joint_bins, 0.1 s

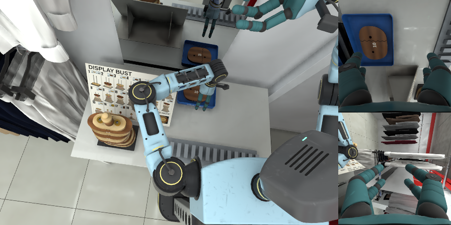R joints 114 2 -39 62 116 -73 -13, 365 141 767, -12 96 -25, -2 25 97, 44, tips 19 -30 131, 19 30 131, -19 30 131, -19 -30 131. L joints 81 26 -87 95 81 -90 62, 465 60 172, 0 1 -100, -99 12 0, 112, tips 19 73 127, 19 -73 127, -19 -74 126, -19 74 127. Torso joints 730. Base. Camera 63 290 1006, 34 -8 -94, 2 -100 9

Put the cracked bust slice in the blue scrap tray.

done
